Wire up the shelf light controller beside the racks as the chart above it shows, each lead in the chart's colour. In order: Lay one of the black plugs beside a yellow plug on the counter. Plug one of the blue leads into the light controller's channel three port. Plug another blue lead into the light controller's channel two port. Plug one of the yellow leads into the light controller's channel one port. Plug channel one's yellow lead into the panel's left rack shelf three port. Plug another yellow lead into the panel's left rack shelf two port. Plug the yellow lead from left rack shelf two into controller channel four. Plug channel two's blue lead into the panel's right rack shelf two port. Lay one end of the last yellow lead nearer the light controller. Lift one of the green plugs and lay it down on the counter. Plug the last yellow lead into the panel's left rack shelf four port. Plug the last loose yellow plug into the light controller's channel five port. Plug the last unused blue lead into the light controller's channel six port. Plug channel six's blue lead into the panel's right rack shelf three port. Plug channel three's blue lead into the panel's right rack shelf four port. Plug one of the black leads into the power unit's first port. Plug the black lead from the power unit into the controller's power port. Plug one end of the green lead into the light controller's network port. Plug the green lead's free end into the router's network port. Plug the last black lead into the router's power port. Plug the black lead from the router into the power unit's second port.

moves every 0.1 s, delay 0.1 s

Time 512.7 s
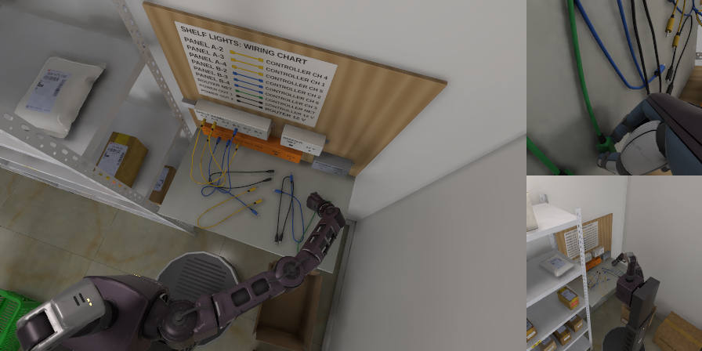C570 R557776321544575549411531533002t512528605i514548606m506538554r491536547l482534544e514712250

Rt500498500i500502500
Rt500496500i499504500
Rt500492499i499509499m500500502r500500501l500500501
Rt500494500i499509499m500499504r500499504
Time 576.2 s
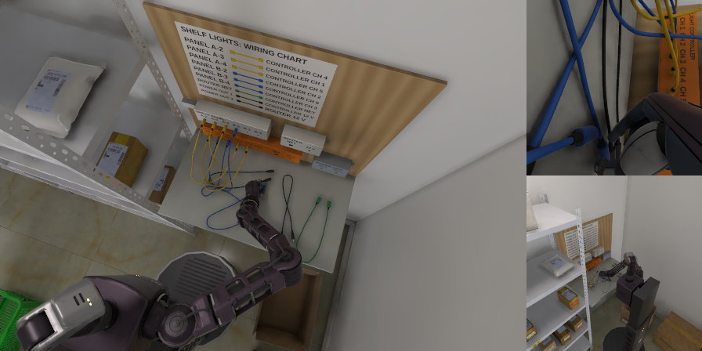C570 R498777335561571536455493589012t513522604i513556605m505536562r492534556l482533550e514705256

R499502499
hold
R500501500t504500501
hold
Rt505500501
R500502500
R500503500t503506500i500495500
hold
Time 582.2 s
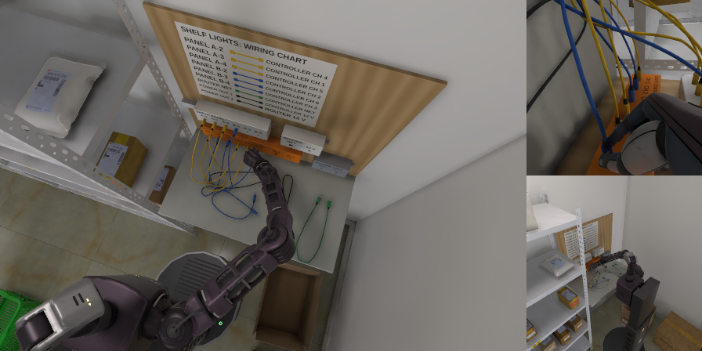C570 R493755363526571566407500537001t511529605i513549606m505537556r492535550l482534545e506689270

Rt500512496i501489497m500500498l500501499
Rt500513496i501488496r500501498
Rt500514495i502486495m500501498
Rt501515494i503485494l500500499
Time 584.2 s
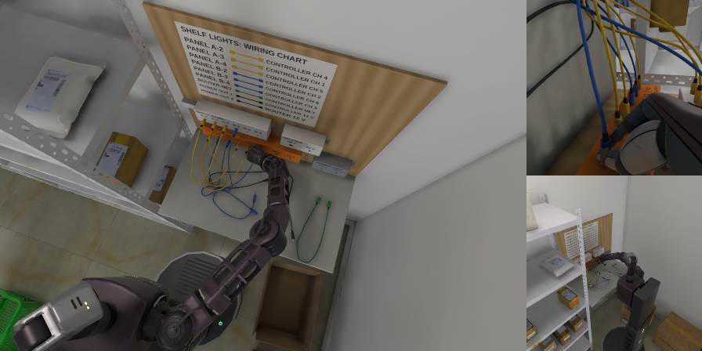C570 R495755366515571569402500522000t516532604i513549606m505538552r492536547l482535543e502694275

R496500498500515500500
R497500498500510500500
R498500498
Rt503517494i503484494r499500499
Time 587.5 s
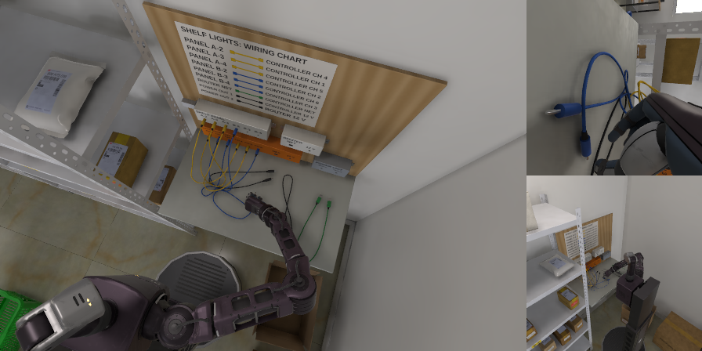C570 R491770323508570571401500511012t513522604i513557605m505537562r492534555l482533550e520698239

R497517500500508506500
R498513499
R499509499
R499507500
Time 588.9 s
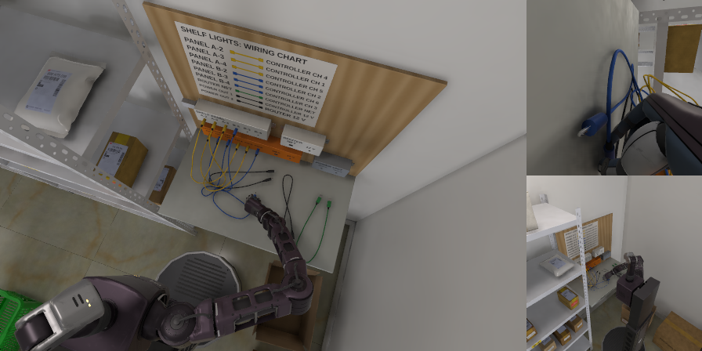C570 R490777322509571570402493519007t510525604i513553606m505537562r492534555l482533550e519706238

Rt502505500i501492499
Rt502505500i501491499
Rt502501500i501494499
Rt503505498i502492497m500500499r500500499
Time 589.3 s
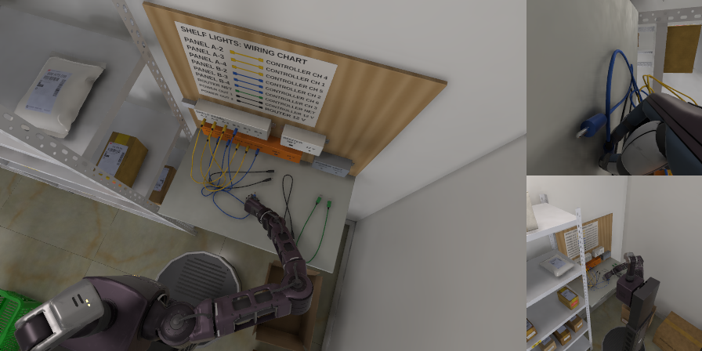C570 R490777322509571570402493519002t510529605i513550607m505537562r492534555l482533550e519706238

Rt503508497i502489495m500500497r500500497l500500498
R500500500
R500498500t502509497i502488496m500500497
R500498500t502509498i502489497m500500497r500500498l501500498
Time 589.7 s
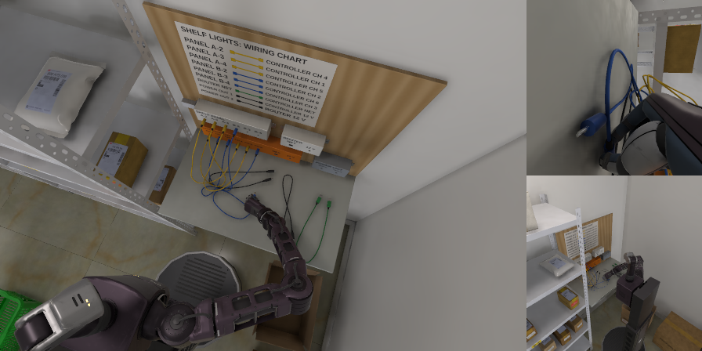C570 R490777322509571570402493519001t511529604i513549606m505537560r492534553l482533548e519706238

Rt502508498i502491498r500500498
Rt501505499i501494498m500500497r500500498l500500498
Rr499501499l500501499
Rt501506498m500500499
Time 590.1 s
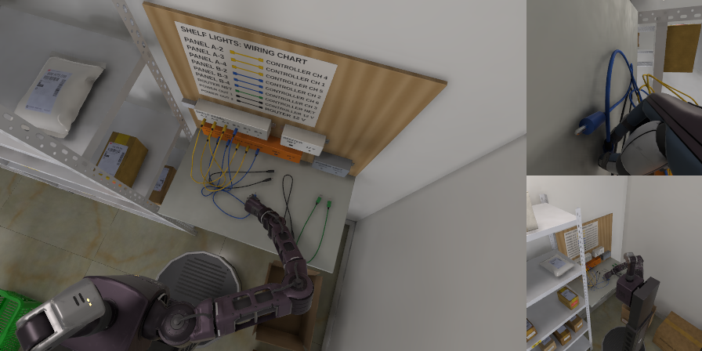C570 R490777322509571570402493519001t512529604i514548606m506537557r492533551l483533546e520705238

Rt501507498m500500501l500501500
R499500500
R499501500t500503499i500497499
Rt500499500i500499500m500500499
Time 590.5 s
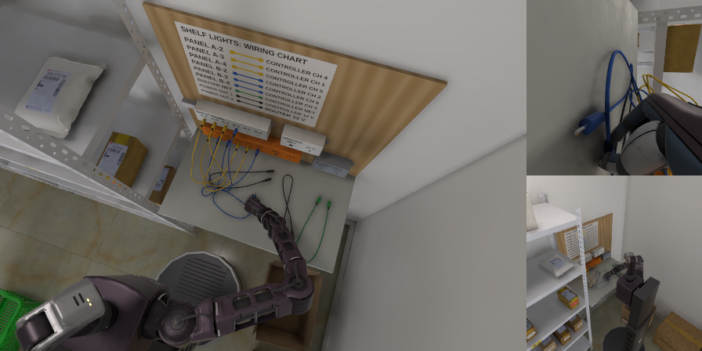C570 R490777323509571570402493519001t512529604i514549606m506537557r491534551l482534546e520705238

Rt500497500i500502500
Rt501496500i500504500
Rt501495500i500507499m500500501r500500501l500499501
Ri499506499m500499503r500500502l500500501
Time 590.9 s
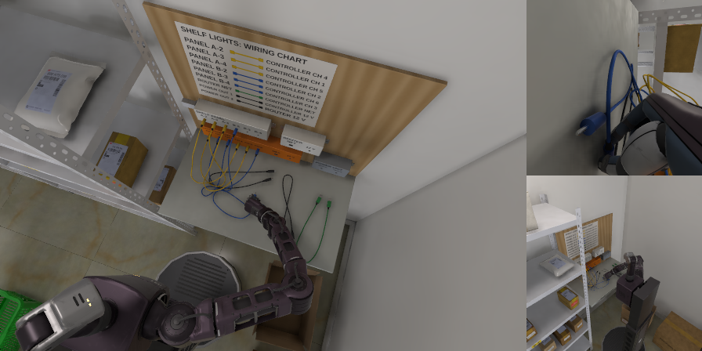C570 R490777323509571570402493519005t511526604i513550606m506537556r491534551l482534546e520706238

Rt502496500r500500503l500500501
Rt503497500i499500500m500499503l500500501
Rm500499503l500500501
R499501500t503498501m500500502r500500502l500500501
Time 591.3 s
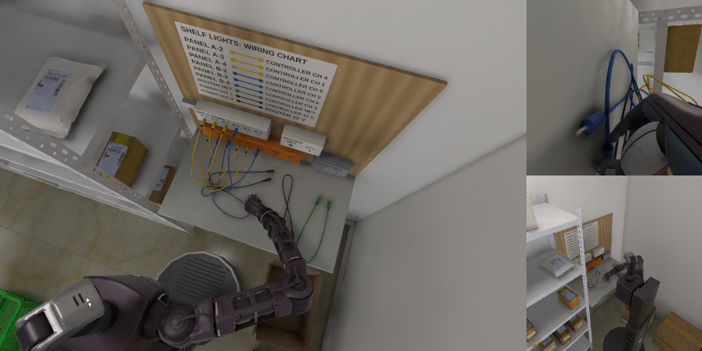C570 R490777323509571570402493519010t511523604i512556605m506536559r491534553l482534547e520706238

Rt502503501i501496501m500501503l501499503
Ri501496500
R500502500t502505500i501495500
Rt502506500i500493500
Rt502506500i500495500
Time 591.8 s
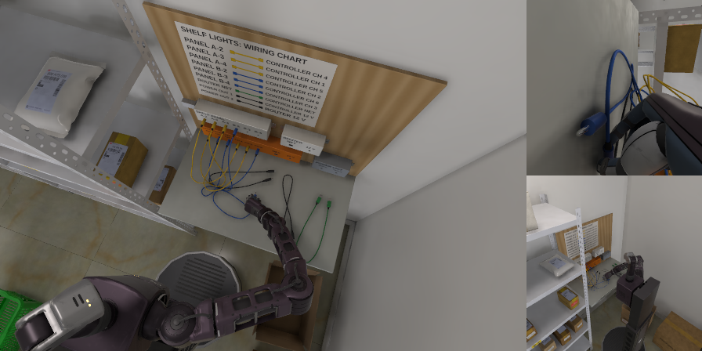C570 R490777322509571570402493519007t510524605i513552605m506536563r492534555l482533550e520706238

Rt503506500i501493500
Rt502503500i501494499
Rt503507498i502491497m500500499r500500499l500500499
Rt503509497i502488496m500500497r500500497l500500498
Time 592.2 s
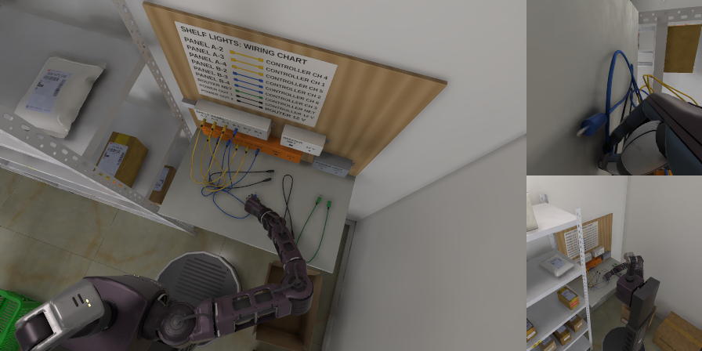C570 R490777322509571570402493519002t510528605i513549607m506536563r492534555l482533550e520706238

Ri502489496l501500498
R500501500t502511497i502487496m500500497l501500498
R500499500m500500497r500500498l501500498
R499498500
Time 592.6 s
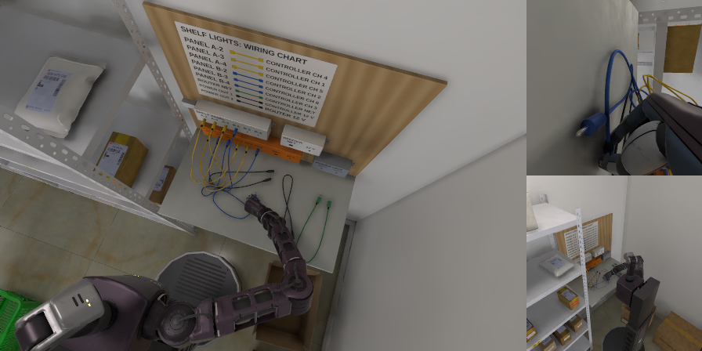C570 R490777322509571570402493519001t511528605i513548606m506537560r492534553l483533548e520706238

hold
Rt502508498i501491497m500500497r500500498l500500498
R499499500t502507498i501493498m500500498r500501498
Rr500501499l500501499
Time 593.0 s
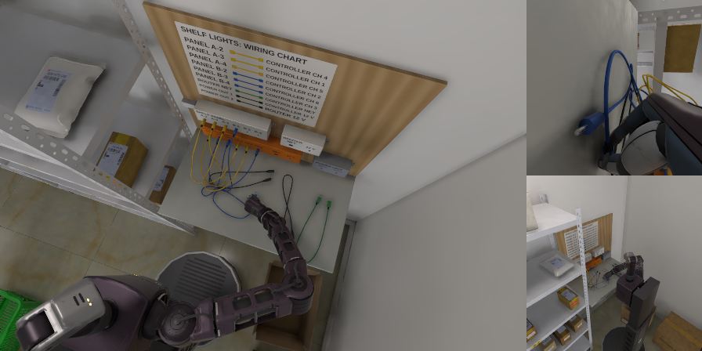C570 R490777322509571570402493519001t511528605i513547606m506537557r492534551l483533546e520705238

Rm500500501
R499497500t501508498
R499493501
R497482505500502501500
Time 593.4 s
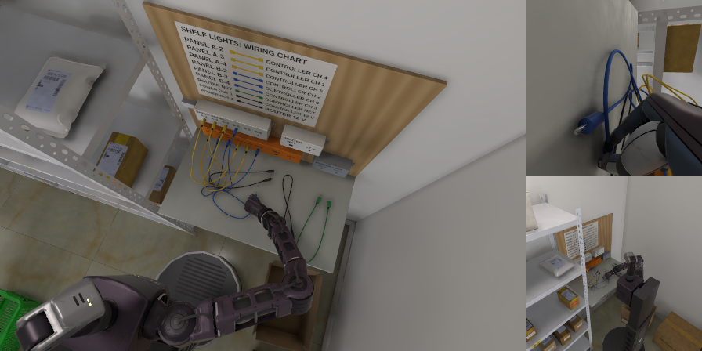C570 R490777322509571570402493519002t511528605i513548606m506537556r492535550l482534545e520705238

R495470510500503502500
R492459517500503503500
R490454523500503503500
R489453527500503503500
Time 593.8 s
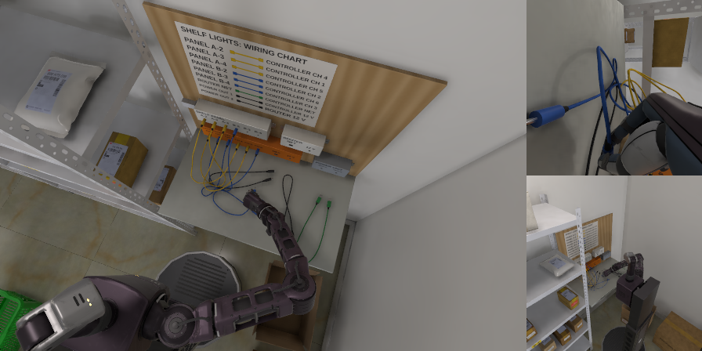C570 R489766326509571570403491522002t511528605i513548607m506537557r492535550l482534545e520698239

R488454530500503503500
R489455532500502503500
R489456533500502503500
R489458535500503503500
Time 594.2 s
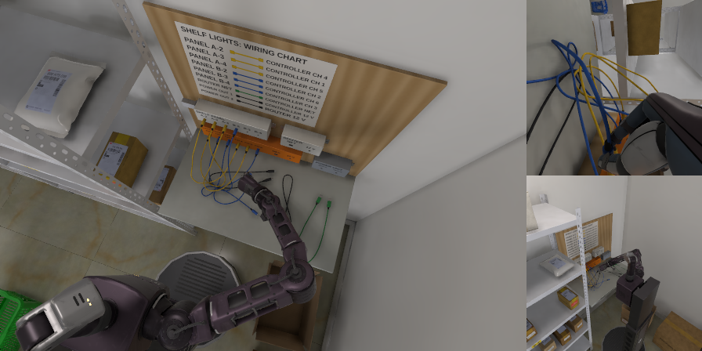C570 R485748338509572569404487526002t511528605i513548607m506537557r492535550l482534545e518686247

R490460537500503502500
R492462540501503503500
R494465541501503503500
R498476534501503503500
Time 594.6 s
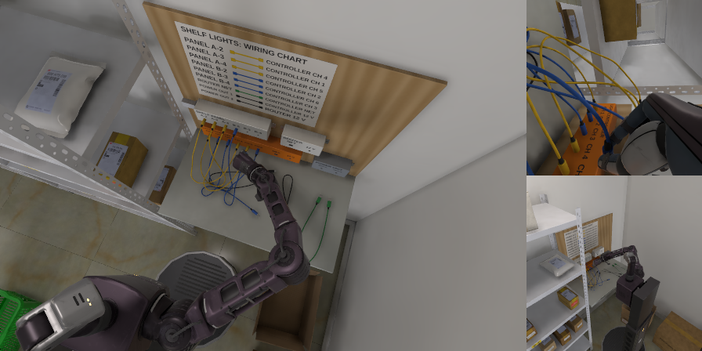C570 R482732353509572569406483530002t511528605i513548607m506537557r492535550l482534545e512676258

R500486525500503502500i501491497r500500501l500500501
R501494514t502509498i502490497
Rt501508498i501492497
Ri501493498
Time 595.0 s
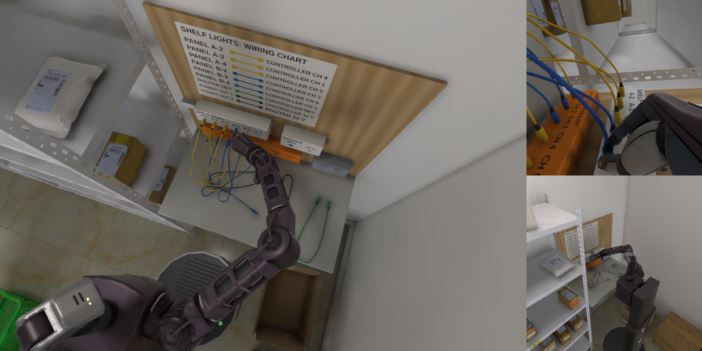C570 R483725364508572568408480533002t511527605i513547606m506537557r492535551l482534546e507674266

Rt501508498
hold
hold
hold
